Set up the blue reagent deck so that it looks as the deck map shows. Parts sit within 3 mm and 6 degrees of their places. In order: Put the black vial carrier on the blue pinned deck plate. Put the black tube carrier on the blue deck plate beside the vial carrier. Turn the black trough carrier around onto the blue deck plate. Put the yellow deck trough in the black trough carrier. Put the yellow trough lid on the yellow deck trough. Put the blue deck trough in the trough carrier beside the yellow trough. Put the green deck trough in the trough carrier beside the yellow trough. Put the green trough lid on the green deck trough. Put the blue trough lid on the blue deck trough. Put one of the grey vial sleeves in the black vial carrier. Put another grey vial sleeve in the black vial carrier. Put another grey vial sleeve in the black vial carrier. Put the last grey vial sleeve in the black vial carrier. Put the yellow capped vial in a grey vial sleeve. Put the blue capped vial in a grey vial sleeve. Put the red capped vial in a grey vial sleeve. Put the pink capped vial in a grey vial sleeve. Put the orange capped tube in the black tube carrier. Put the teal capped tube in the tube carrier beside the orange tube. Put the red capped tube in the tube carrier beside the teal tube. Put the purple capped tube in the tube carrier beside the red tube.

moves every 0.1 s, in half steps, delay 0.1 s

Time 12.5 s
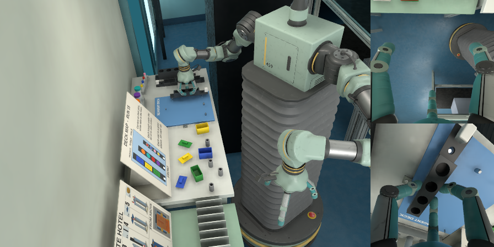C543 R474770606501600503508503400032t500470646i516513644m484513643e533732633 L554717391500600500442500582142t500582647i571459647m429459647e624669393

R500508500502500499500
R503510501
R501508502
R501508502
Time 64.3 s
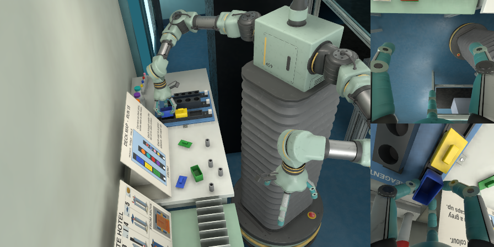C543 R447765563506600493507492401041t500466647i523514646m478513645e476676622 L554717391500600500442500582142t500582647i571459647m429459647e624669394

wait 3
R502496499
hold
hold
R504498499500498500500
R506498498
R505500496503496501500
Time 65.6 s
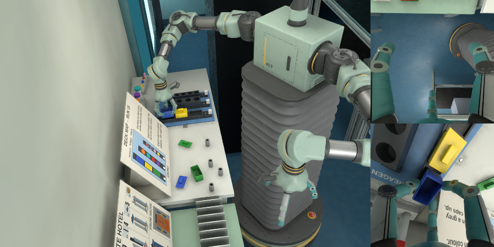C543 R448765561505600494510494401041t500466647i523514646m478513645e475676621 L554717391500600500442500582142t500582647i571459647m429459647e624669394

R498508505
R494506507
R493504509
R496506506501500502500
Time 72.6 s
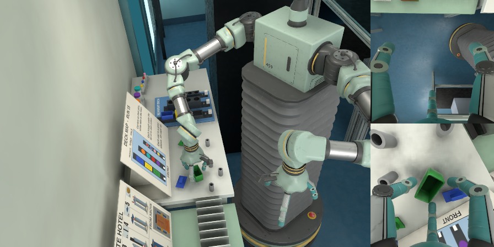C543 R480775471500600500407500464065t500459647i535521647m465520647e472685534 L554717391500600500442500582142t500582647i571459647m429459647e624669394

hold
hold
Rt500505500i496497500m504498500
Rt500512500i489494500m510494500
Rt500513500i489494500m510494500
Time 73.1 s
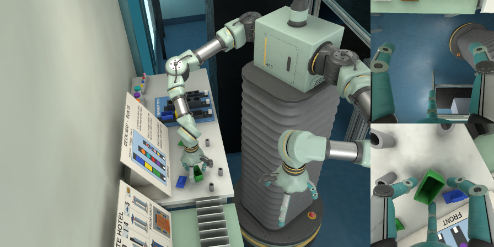C543 R480776471500600500407500464060t500462647i533519647m467519647e472686534 L554717391500600500442500582142t500582647i571459647m429459647e624669394

Rt500503499i498499499m502499499
Rt500504498i496497498m504497498
Rt500508497i492493496m508494496
R501496504t500510497i489492496m511492496
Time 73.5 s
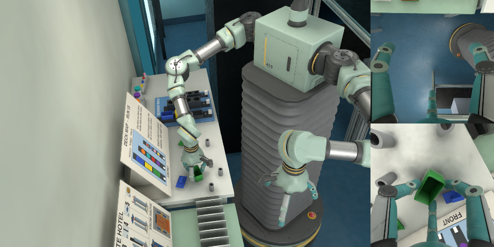C543 R480776471500600500407500464047t500468646i527517646m473516646e472686534 L554717391500600500442500582142t500582647i571459647m429459647e624669394

R502484506i492493497m509493497
R502466510500496500500t500512496i494493497m506493498
R501436525500488500500t500513496i495492498m502494499
R503414546499480498500t500512496i497492498m501493499
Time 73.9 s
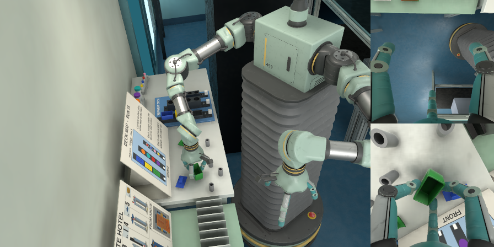C543 R480773471500600500407500463040t500468646i521515645m480515644e471684535 L554717391500600500442500582142t500582647i571459647m429459647e624669394

R503404569501472497500
R504412588500466496500i498491498m501492499
R504434606500460496500
R504458616500458496500
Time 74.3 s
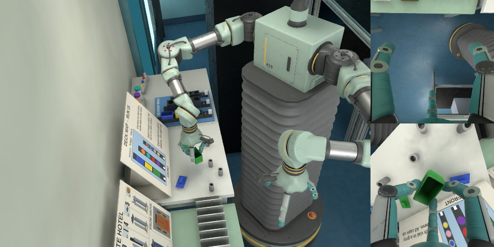C543 R481757483501600499415501448040t500468646i521515645m479514645e465673545 L554717391500600500442500582142t500582647i571459647m429459647e624669394

R504480623503456497500i499491498m500492498
R504492623503456497500
R504498621503454497500i499490498m499492499
R504498621503456497500
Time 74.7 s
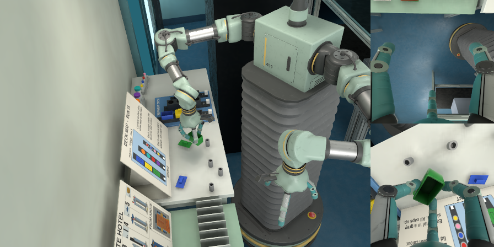C543 R482754504503600501432502427040t500467647i522514645m479514644e461670565 L554717391500600500442500582142t500582647i571459647m429459647e624669394

R506500620503456497500
R506498622503456497500
R506500622503456497500i500491499m498492499
R504498623503456497500
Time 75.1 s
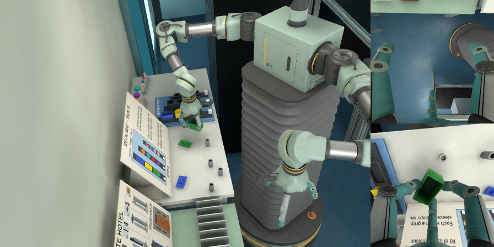C543 R482754525504600503455504411040t500467647i522514645m479513645e462670585 L554717391500600500442500582142t500582647i571459647m429459647e624669394

R504498621503456497500
R506498620503456497500
R505498618504456499500
R506498616504456499500
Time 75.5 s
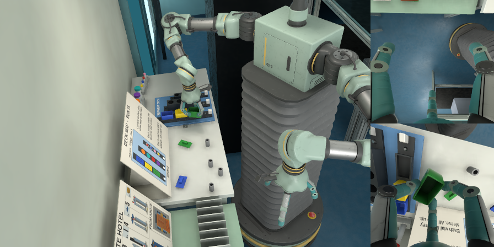C543 R483754547505600505480506402040t500467647i522514645m479513645e467670606 L554717391500600500442500582142t500582647i571459647m429459647e624669394

R505498601504460499500
R506500581504464499500
R503502552502476499500
R503508529502486499500
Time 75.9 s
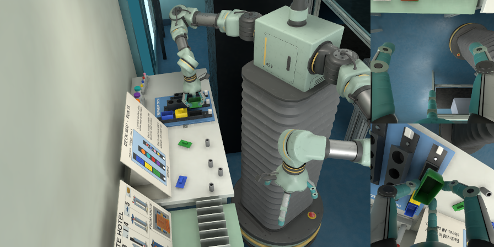C543 R484754564504600508504508400040t500467647i522514645m479513645e476670624 L554717391500600500442500582142t500582647i571459647m429459647e624669394

R502528510
R501550504
R502556499
R501546502
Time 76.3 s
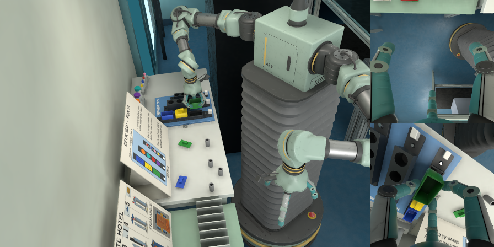C543 R484760566505599509508509401040t500467647i522514645m479513645e478672625 L554717391500600500442500582142t500582647i571459647m429459647e624669393

R503526501
hold
R503500501
hold
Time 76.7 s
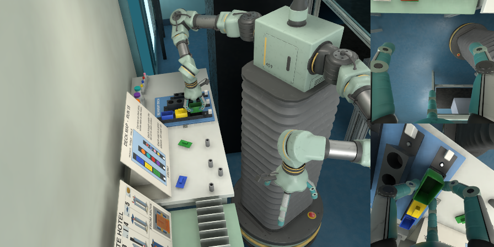C543 R484765566504599509508509401040t500467647i522514645m479513645e477675624 L554717391500600500442500582142t500582647i571459647m429459647e624669394

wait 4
R502498499
hold
hold
hold
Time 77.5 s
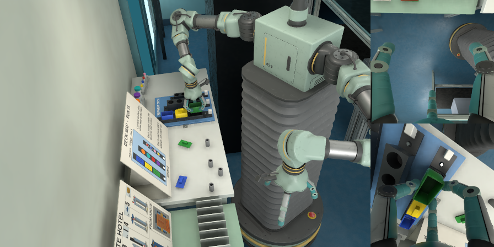C543 R484765566504600509508509401040t500467647i522514645m479513645e477675623 L554717391500600500442500582142t500582647i571459647m429459647e624669394

hold
R502500499500498500500
R504500499503496501500
R503502497
R503502497504496500500
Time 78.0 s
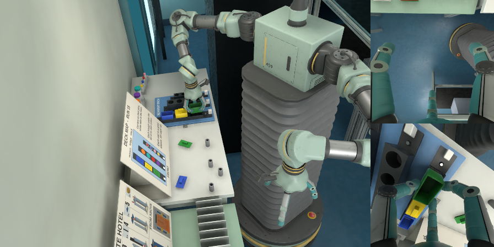C543 R484765566504599510509509401040t500467647i522514645m479513645e476675623 L554717391500600500442500582142t500582647i571459647m429459647e624669394

R501506497
R502508499
R499508498
R498506494
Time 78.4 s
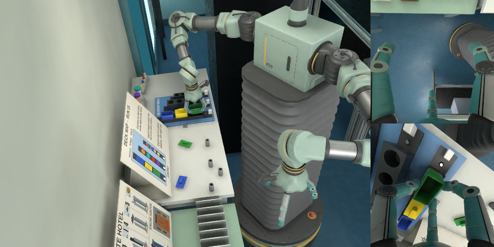C543 R484767565504599511511511401040t500467647i522514645m479513645e475676621 L554717391500600500442500582142t500582647i571459647m429459647e624669394

R495506493
R495506493
R497506497494500502500
R501506502491500504500
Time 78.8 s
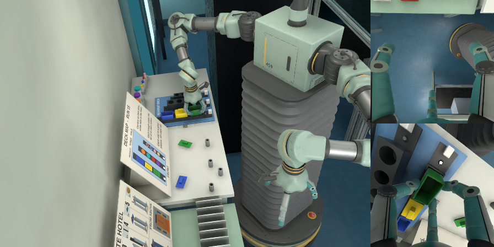C543 R483768564504599511511511401040t500467647i522514645m479513645e474677619 L554717391500600500442500582142t500582647i571459647m429459647e624669394

R505508507488500507500
R505508509486500508500
R505508509
R505506507493500503500
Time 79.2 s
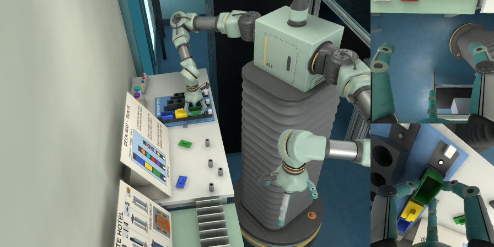C543 R484770564500600504510504401040t500466647i522513645m479513645e476678623 L554717391500600500442500582142t500582647i571459647m429459647e624669394

R503506503
R503506501
R501506502
hold
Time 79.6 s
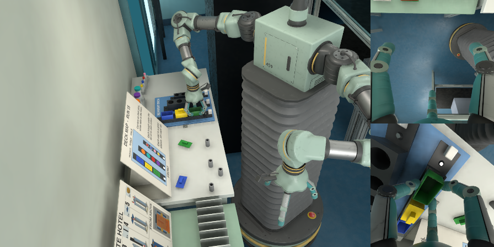C543 R484772565500600502510502401040t500466647i522513645m479513645e478678625 L554717391500600500442500582142t500582647i571459647m429459647e624669394

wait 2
R503496501t500509498i499496499m499497500
Rt500501500i500499500m500499500
R503494501t500499500i501500500m499500500
R501494502t500498500i503501500m497501500
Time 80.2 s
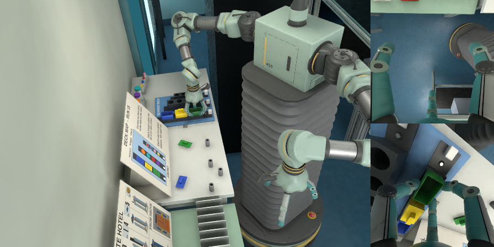C543 R484772565500600502510502401041t500466647i521514645m479513645e478678624 L554717391500600500442500582142t500582647i571459647m429459647e624669394

R501492502t500497499i504501500m496502500
R503490501t500494499i509504500m491504500
R503478501i510505501m490505501
R503464501t500499500i508504501
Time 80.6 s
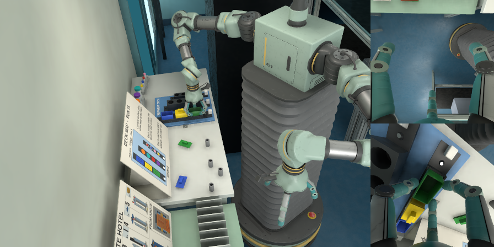C543 R484771565500600502510502401050t500461646i526516645m474515645e478678625 L554717391500600500442500582142t500582647i571459647m429459647e624669394

R501442502i505502501m495503501
R500428500
R501438497502498499500
R498462490502492499500
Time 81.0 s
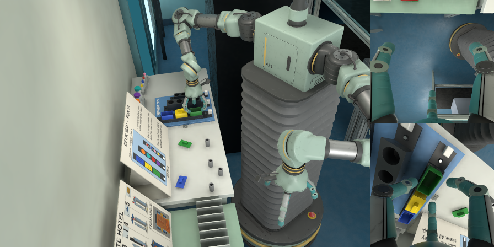C543 R484762565499600502510502401063t500460646i534520647m466520646e480674628 L554717391500600500442500582142t500582647i571459647m429459647e624669394

R489486466500476500500
R478494438500458500500e455496434
R466498406500440500500
R458498385500428500500
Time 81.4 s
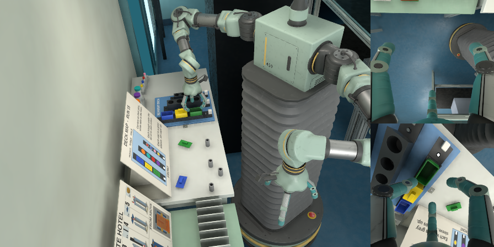C543 R482758560500600502522502403063t500460646i534520647m466520646e476673624 L554717391500600500442500582142t500582647i571459647m429459647e624669393

R456504375497422499500
R457512373497420499500
R459536383497424499500
R463554394498430501500
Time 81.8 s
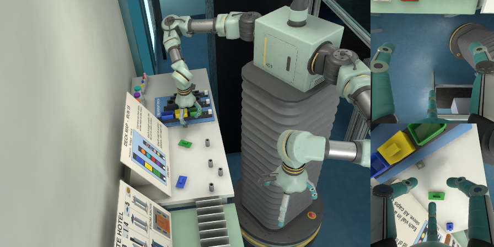C543 R474759539500600502563501422063t500460646i534520647m466520646e466674603 L554717391500600500442500582142t500582647i571459647m429459647e624669393

R472562421498444501500
R480552443498460501500
R489532472498478501500
hold
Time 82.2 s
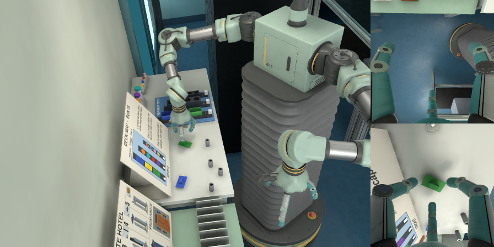C543 R468769522500600501587501450063t500460646i534520647m466520646e463681586 L554717391500600500442500582142t500582647i571459647m429459647e624669394

R500500500
hold
hold
R501506504t500504500i496498500m503498500
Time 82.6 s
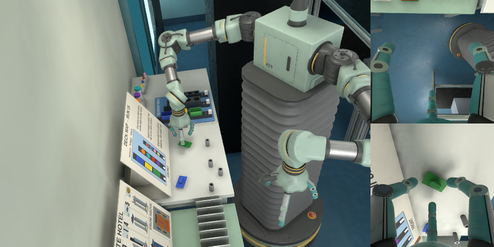C543 R467770520500600500589500454063t500460646i534520647m466520646e463682585 L554717391500600500442500582142t500582647i571459647m429459647e624669394

R502514506499500498500t500511500i490494500m510494500
R502526506t500511500i490494500
R501534504t500511500i490494500m510494500
R501532502t500501500i498499499m501499500
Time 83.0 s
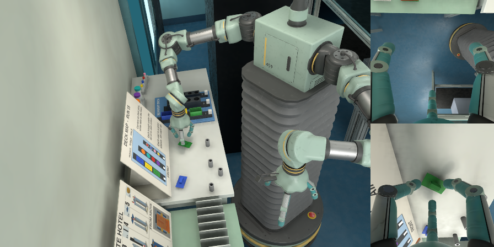C543 R467773521501600500589500454045t500469646i527515647m473516646e463684585 L554717391500600500442500582142t500582647i571459647m429459647e624669394

R501526502t500504499i494496498m505497499
Rt500504500i496498500m504498500
Rt500504501i497498501m503498501
Rt500501501i501501501m500500501
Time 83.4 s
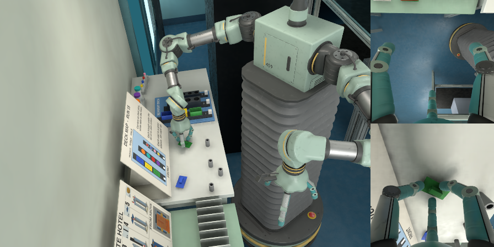C543 R467778521501600500589500454032t500475646i520512646m479512646e464687584 L554717391500600500442500582142t500582647i571459647m429459647e624669394

Rt500503499i495497498m505497498
Rt500501500i499500500m501500500
Rt500504499i496497499m505497499
Rt500504500i498499501m503499501
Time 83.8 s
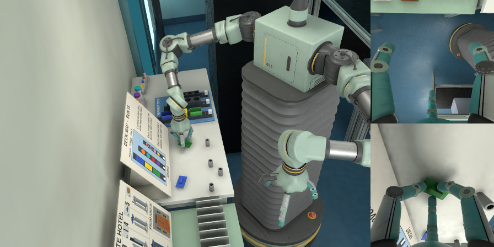C543 R467778521501600500589500454026t500478646i518510646m482511646e464687584 L554717391500600500442500582142t500582647i571459647m429459647e624669394

Ri497498501m503498501
Rt500504501i497498501m503498501
Rt500504500i496498500m504497500
Rt500505500i495497500m505497500
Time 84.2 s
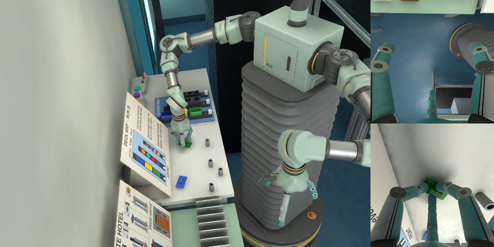C543 R467778521501600500589500454017t500483647i514508647m485508647e464687584 L554717391500600500442500582142t500582647i571459647m429459647e624669394

Rt500505500i495497500m505497500
Rt500504500i500500499m501500499
Rt500501499i496498498m504498498
Rt500504497i492496495m509496495
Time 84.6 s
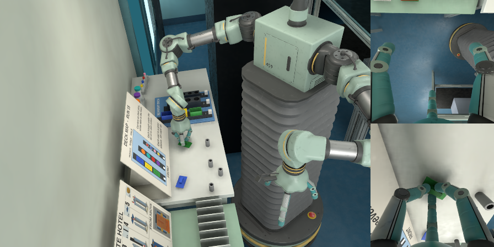C543 R467778521500600500589500454012t500487647i513507647m487507647e464687584 L554717391500600500442500582142t500582647i571459647m429459647e624669394

R501496504t500505497i489494495m511494495
R502484506500498500500i490495495
R504464511498496501500
R512434530498488501500
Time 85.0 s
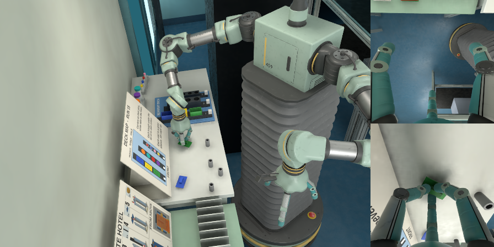C543 R467777521501600500589500455010t500488646i512506647m488506647e464687584 L554717391500600500442500582142t500582647i571459647m429459647e624669394

R519414555496480500500
R529414585494472500500i490496495
R535430607493466498500
R539458622493460498500
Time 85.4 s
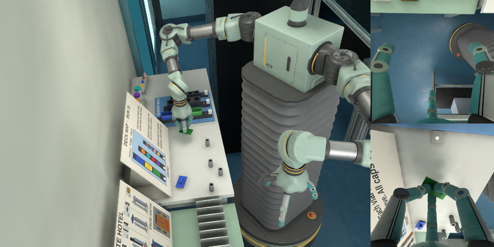C543 R471763531500600497594499466009t500488646i512506647m488506647e465679595 L554717391500600500442500582142t500582647i571459647m429459647e624669394

R541480628492458497500
R542494630492458497500
R540498626492458497500
R535498609494462496500
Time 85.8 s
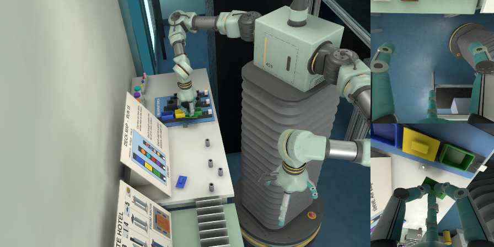C543 R478760553503600492600496491009t500488646i512506647m488506647e475675620 L554717391500600500442500582142t500582647i571459647m429459647e624669394

R529500585495470498500
R519502550497482497500
R509506524499490498500
hold
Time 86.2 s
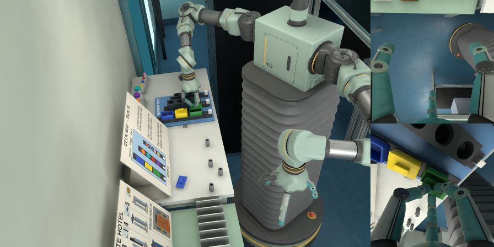C543 R483760567506599490600495508009t500488646i512506647m488506647e487673636 L554717391500600500442500582142t500582647i571459647m429459647e624669394

hold
Ri490497496m510496495
hold
hold
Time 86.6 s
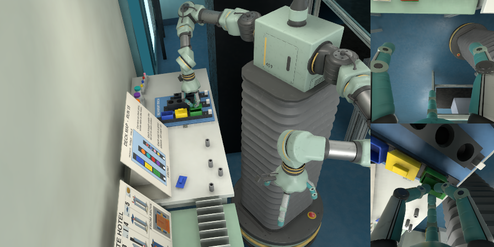C543 R483761567507599491599494509010t500488646i512506647m488506647e487673636 L554717391500600500442500582142t500582647i571459647m429459647e624669393

hold
R503498501
R502498499499504503500
R502500499499506503500
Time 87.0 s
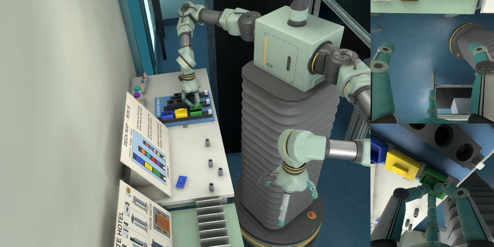C543 R483761567506599490599494509010t500488646i512506647m488506647e487673637 L554717391500600500442500582142t500582647i571459647m429459647e624669394

R502500499500508504500
R502500499500508504500
R504500499500508504500
R502500499498506505500
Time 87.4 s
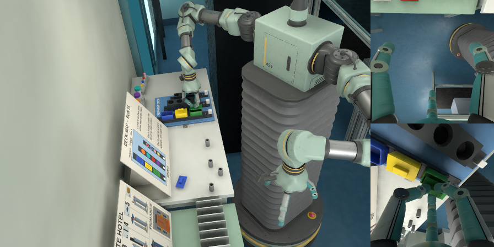C543 R482761567503599490600497504010t500488646i512506647m488506647e487673637 L554717391500600500442500582142t500582647i571459647m429459647e624669393

R502504499499504503500
R503508501
R501510502
R498508505
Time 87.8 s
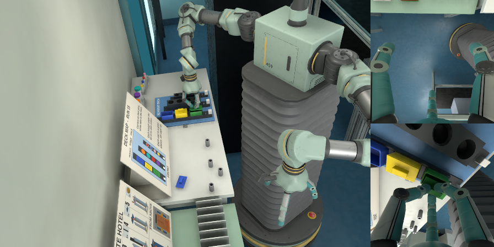C543 R483762567502599489600498502010t500488646i512506647m488506647e487673636 L554717391500600500442500582142t500582647i571459647m429459647e624669394

R494506507
R493506509
R497506508503500501500
R501506502507500506500
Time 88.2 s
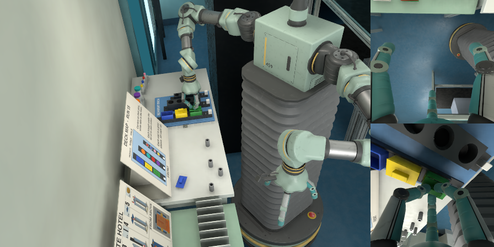C543 R481764568502599489600498502010t500488646i512506647m488506647e487673637 L554717391500600500442500582142t500582647i571459647m429459647e624669393

R505506496512500508500
R506506493515500511500
R507506495514500509500
R501498502497500497500
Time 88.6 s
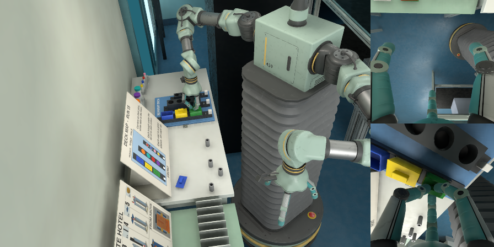C543 R482765567497600496600503502009t500488646i512506647m488506647e484675634 L554717391500600500442500582142t500582647i571459647m429459647e624669394

hold
hold
hold
hold
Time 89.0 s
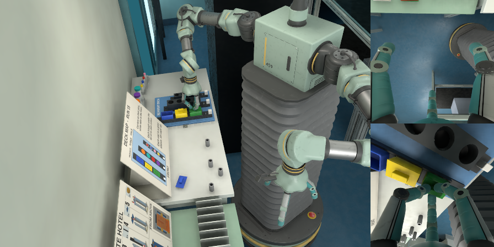C543 R481765567499600494600501502009t500488646i512506647m488506647e485675634 L554717391500600500442500582142t500582647i571459647m429459647e624669393

hold
R501494502
R501488502
R501480502
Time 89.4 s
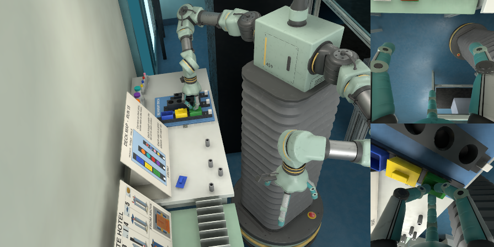C543 R481764567499600494600501502009t500488646i512506647m488506647e485675634 L554717391500600500442500582142t500582647i571459647m429459647e624669393

R503474501i489498495m510497495
R503474501
R503480501
hold
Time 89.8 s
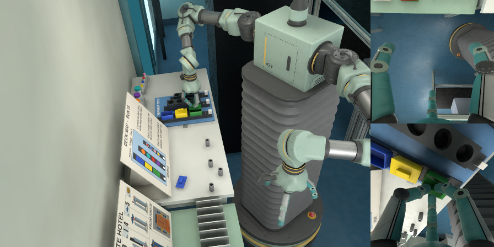C543 R481761568499600493600501502009t500488646i511507647m488506647e486673636 L554717391500600500442500582142t500582647i571459647m429459647e624669394

R503494501
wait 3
R502498499499498498500
R502500499499498496500
R500500500498496494500
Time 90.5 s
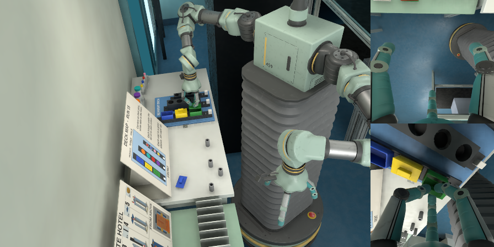C543 R482760568499600494600501502009t500488646i511507647m488506647e486673636 L554717391500600500442500582142t500582647i571459647m429459647e624669393

hold
R501500502499498496500
R502500499499498496500
R504500499498498494500
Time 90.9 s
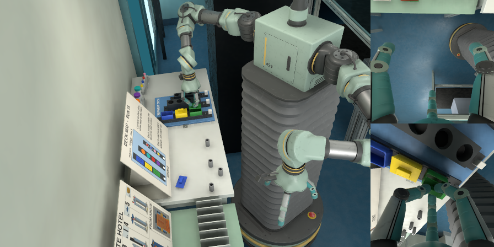C543 R481760567502600493600498504009t500488646i511507647m488506647e486673636 L554717391500600500442500582142t500582647i571459647m429459647e624669393

R504500499498496494500
R503500501498496494500
hold
R503500501498498494500
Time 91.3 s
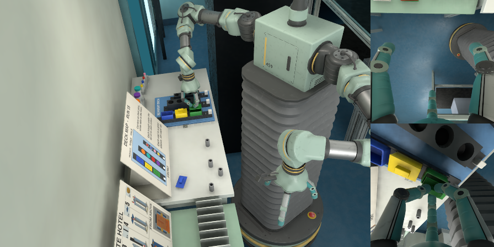C543 R482761567506599492600495506009t500488646i511507647m488506647e486673636 L554717391500600500442500582142t500582647i571459647m429459647e624669394

R502500499498498494500
R502500499498498494500
R502498499499496496500t500503499i490496495m511497495
R502498499499496496500
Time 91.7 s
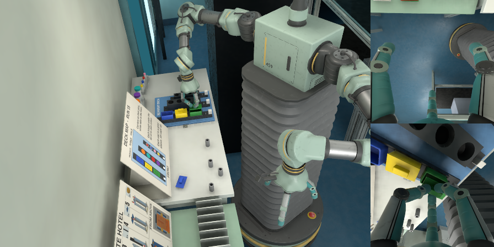C543 R482761567509599490599491507009t500488646i511507647m488506647e486673636 L554717391500600500442500582142t500582647i571459647m429459647e624669394

R503502501499498496500
R501506502
R501510502
R497510503
